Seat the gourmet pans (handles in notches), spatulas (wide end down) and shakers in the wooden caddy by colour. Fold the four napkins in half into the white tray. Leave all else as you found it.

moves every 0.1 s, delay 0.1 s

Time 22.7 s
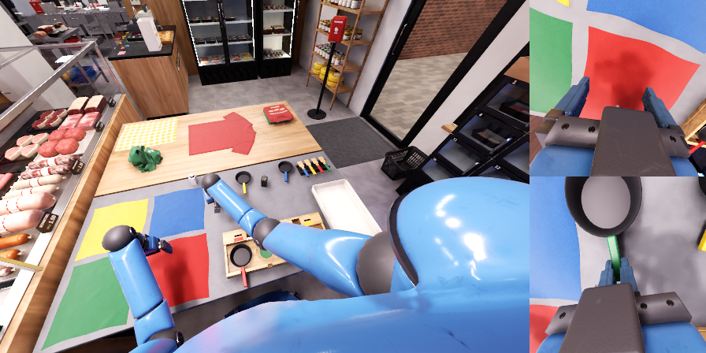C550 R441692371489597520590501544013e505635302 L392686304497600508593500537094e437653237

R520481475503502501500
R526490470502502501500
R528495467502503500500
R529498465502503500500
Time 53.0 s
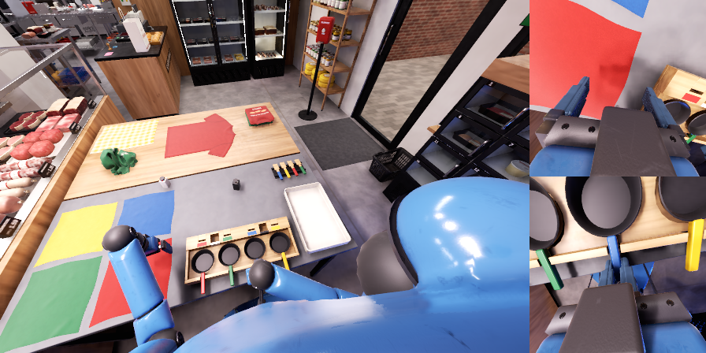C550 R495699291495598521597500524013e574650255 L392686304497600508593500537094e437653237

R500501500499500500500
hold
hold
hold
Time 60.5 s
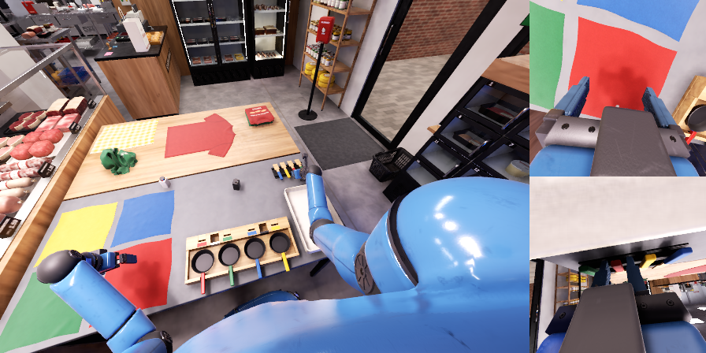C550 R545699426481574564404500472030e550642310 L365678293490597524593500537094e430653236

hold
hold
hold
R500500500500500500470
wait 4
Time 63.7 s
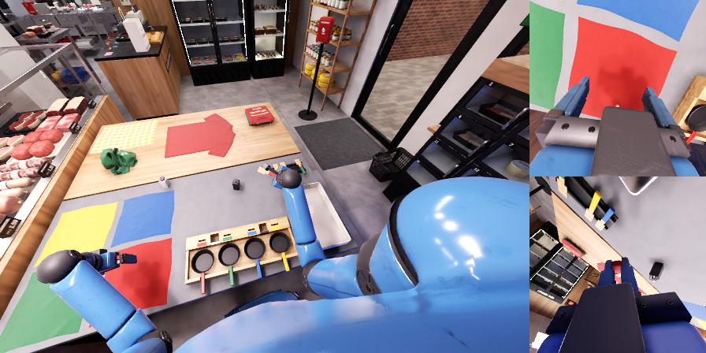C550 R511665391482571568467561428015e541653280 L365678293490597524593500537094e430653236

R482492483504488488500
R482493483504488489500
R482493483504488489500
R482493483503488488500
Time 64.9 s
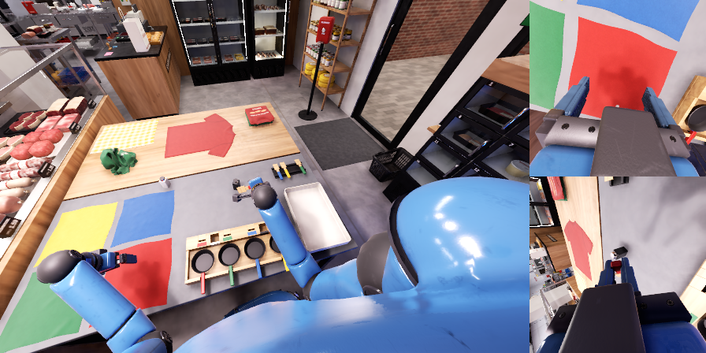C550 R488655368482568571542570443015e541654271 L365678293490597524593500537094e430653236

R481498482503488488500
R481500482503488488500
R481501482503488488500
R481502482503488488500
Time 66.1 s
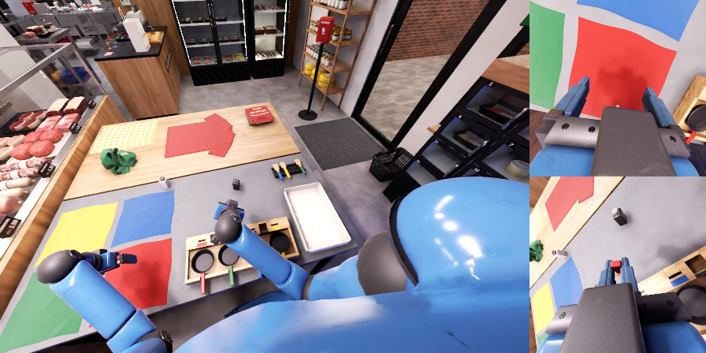C550 R463656343482567572593535491015e536654269 L365678293490597524593500537094e430653236

R481501482503489488500
R481502481503488488500
R481502482503488488500
R483502483503489489500
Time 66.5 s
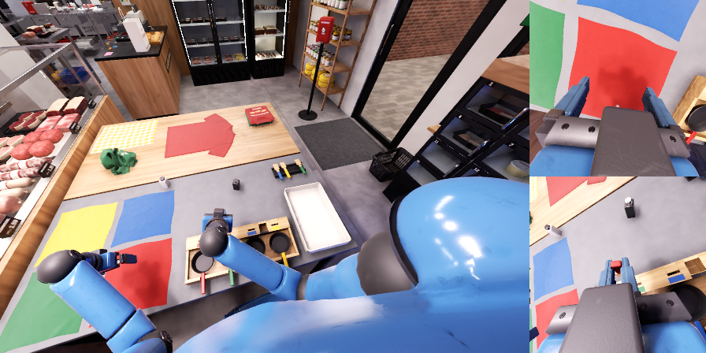C550 R454657335482567572598517509015e532654269 L365678293490597524593500537094e430653236

R485501485502491491500
R489500490501494493500
R493501494501496496500
hold
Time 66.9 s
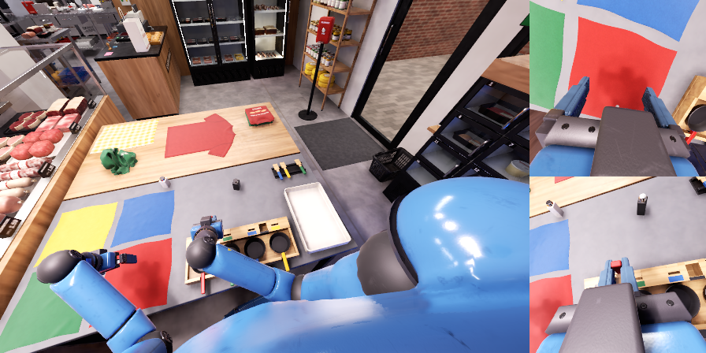C550 R448657329482567572597502523015e528653269 L365678293490597524593500537094e430653236

R500500499500499499500
hold
hold
B500501500
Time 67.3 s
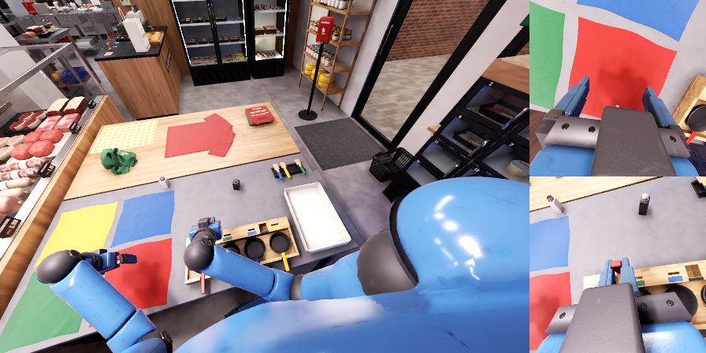C550 R447657328481567572597500525015e528653269 L365678293490597524593500537094e430653236

B500508500
B500520500
B500531500
B500536500
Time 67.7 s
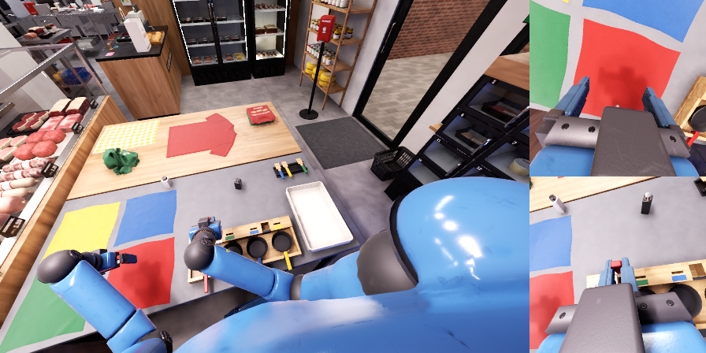C550 R446657328481567572597501525015e527653268 L364677293490597523593501537094e430653235

B500533500
B500523500
B500509500
L507496503500500501500
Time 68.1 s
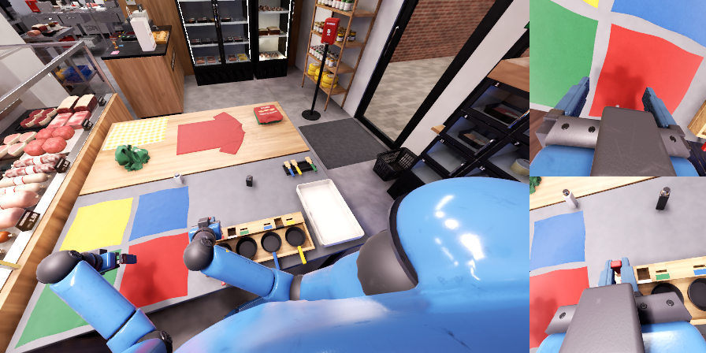C550 R448658329482567572597499525015e531653270 L367679294491597524593499537094e434653237

hold
R503499501500500501500
hold
R495500498
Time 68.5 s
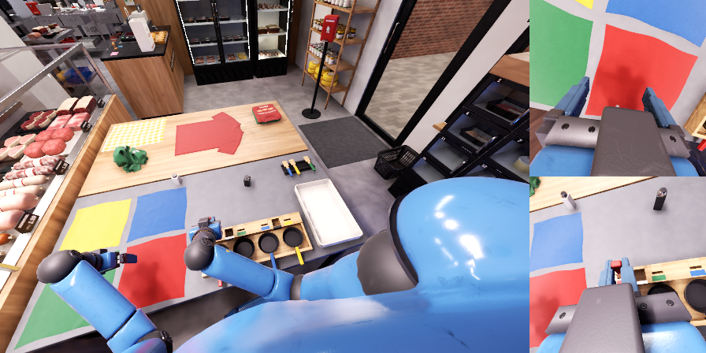C550 R446657328481567572597501525015e527653268 L365677293490597524593501537094e429653235

hold
hold
hold
hold
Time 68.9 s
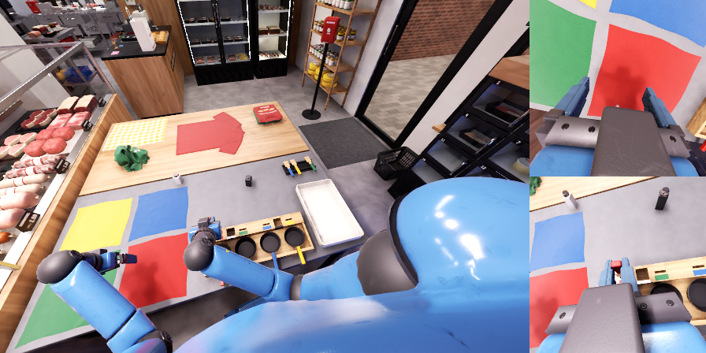C550 R447657328481567572597500525015e528653269 L366678293490597524593500537094e431653236

R500503500
R499506500
R500510500
R501513501
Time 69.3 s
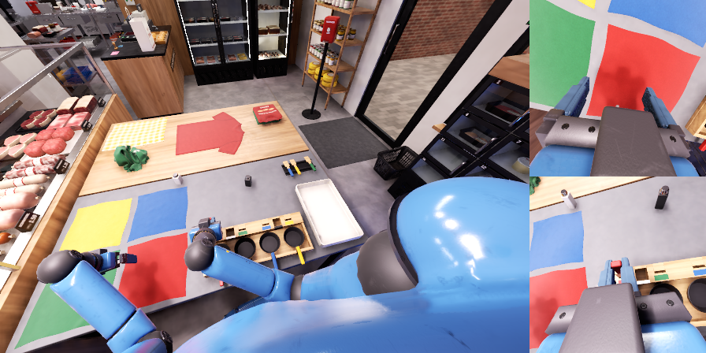C550 R447659328481567572597500525015e529653269 L366678293490597524593500537094e430653236

R502513501
R502511501
R501508500
R500505500
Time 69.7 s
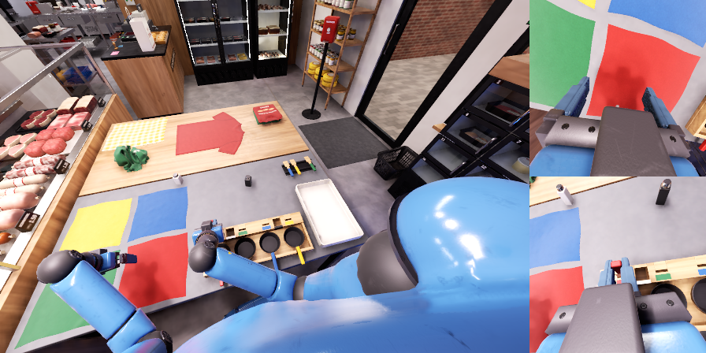C550 R447665329481567572597500525015e531653268 L365678293490597524593500537094e430653236

hold
hold
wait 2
R500502500
R499504500
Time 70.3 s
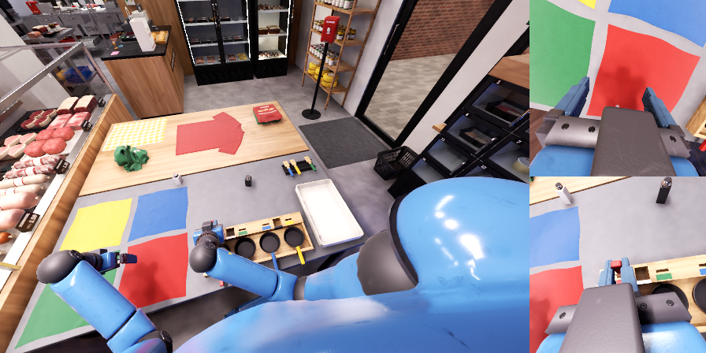C550 R447666329481567572597500525015e531653268 L366678293490597524593500537094e430653236

R499505499
R500506499
R501506500
R501505500
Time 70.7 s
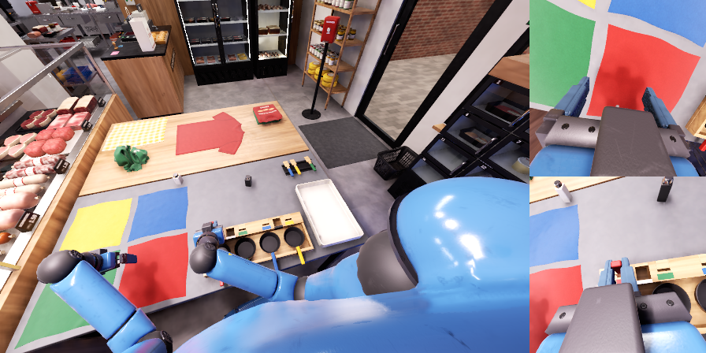C550 R447668329481567572597500525015e532654268 L366678293490597524593500537094e430653236

R500505500
R499505500
R500505500
R500505500
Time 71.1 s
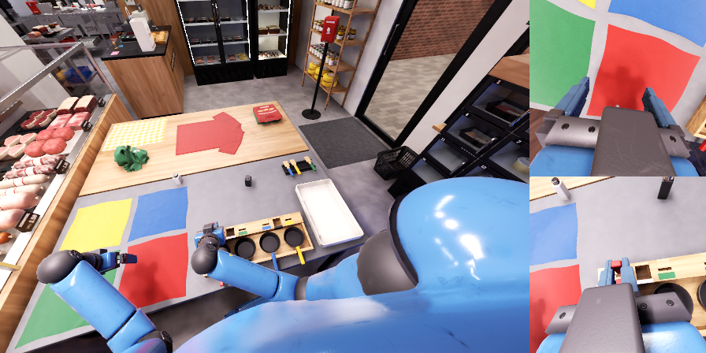C550 R447670329481567572597500525015e532654268 L365678293490597524593500537094e430653236

R500505500
R500505500
R500505500
R500505499
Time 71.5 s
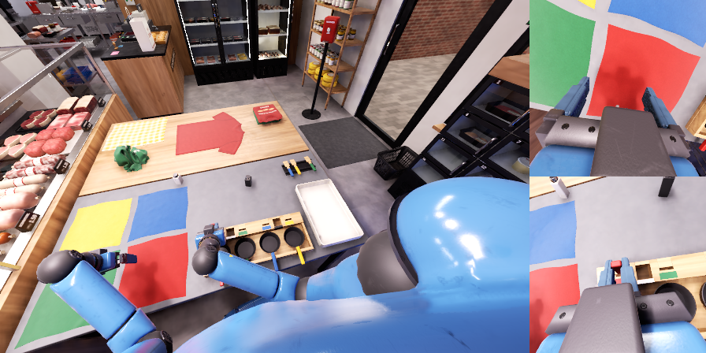C550 R447673329481567572597500525015e533654267 L366678293490597524593500537094e430653236

R501506499
R501505500
R500504500
R500500500
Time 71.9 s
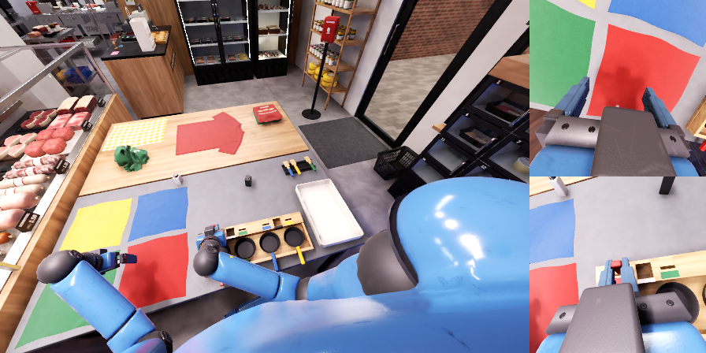C550 R447675329481566572597500525015e534654267 L366678293490597524593500537094e430653236

hold
hold
hold
hold
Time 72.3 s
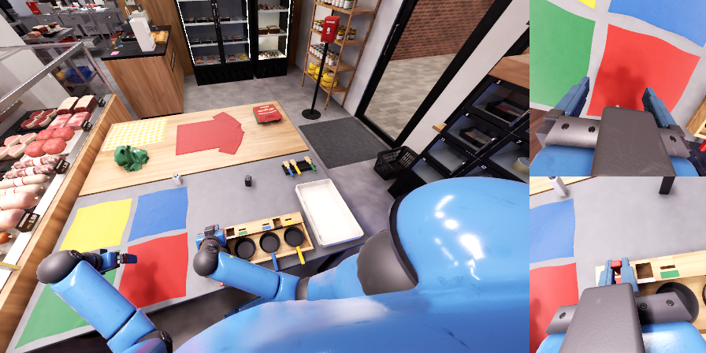C550 R447675329481567572597500525015e534654267 L366678293490597524593500537094e430653236

hold
R500500500500500500518
hold
hold
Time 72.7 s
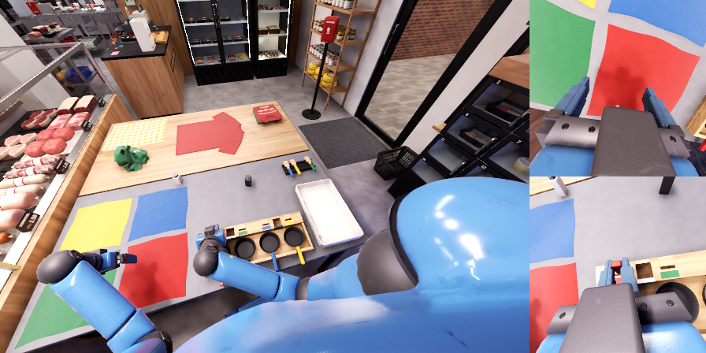C550 R447675329481567572597500525015e534654267 L366678293490597524593500537094e430653236

hold
hold
hold
hold
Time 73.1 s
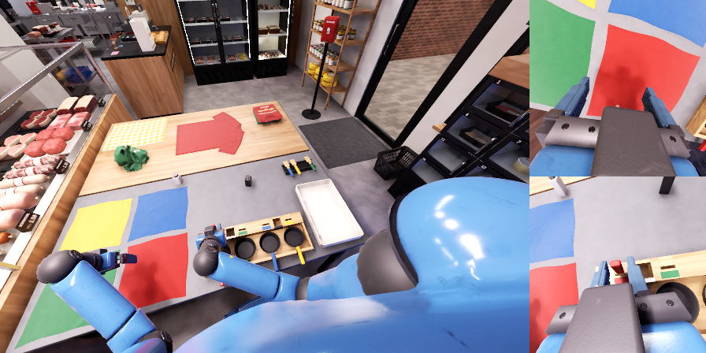C550 R447675329481567572597500525033e534654267 L366678293490597524593500537094e430653236

hold
hold
hold
hold
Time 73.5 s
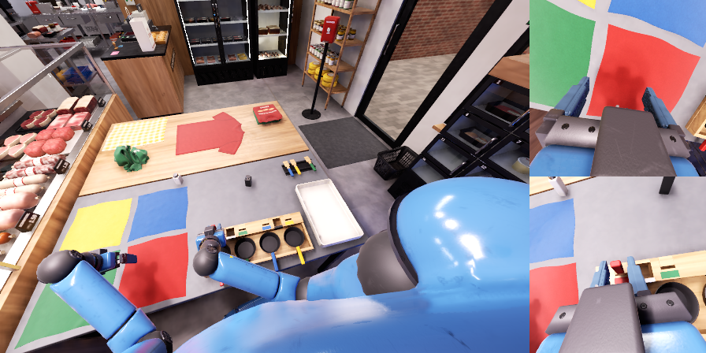C550 R447675329481567572597500525033e534654267 L366678293490597524593500537094e430653236

hold
hold
hold
hold
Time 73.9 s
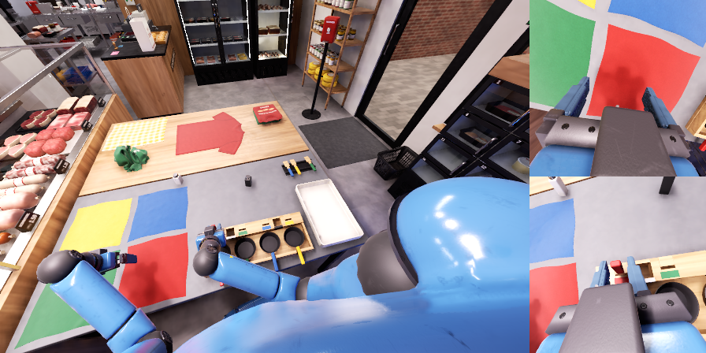C550 R447675329481567572597500525033e534654267 L366678293490597524593500537094e430653236

R501493495
R503485491499501500500
R507479489499502502500
R512477490499504504500
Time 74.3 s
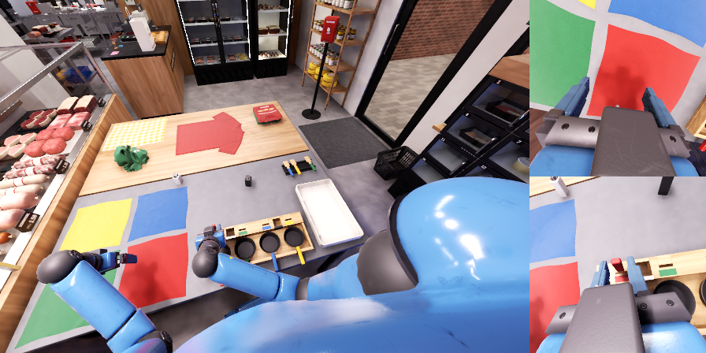C550 R448672327482567572597500524033e534654267 L366678293490597524593500537094e430653236

R517482498498507506500
R520488509498509509500
R522494517497511511500
R523497520497512512500
